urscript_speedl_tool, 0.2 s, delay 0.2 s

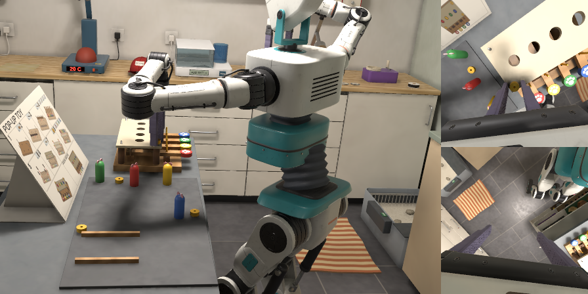R 253 382 2084, 0 100 0, -63 0 -78, 128. L -170 583 1606, 0 100 0, 31 0 95, 35. Base. Camera 693, 2 35 94, 100 -7 0

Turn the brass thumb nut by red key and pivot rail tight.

speedl(in_tool([0.000, 0.000, 0.000, 0.00, 0.00, 0.00]), a=5) # right
rq_move(0) # right
speedl(in_tool([0.000, 0.000, 0.000, -0.01, 0.02, -2.27]), a=5) # left
rq_move(185) # left
set_base([0.000, 0.000, 0.00])
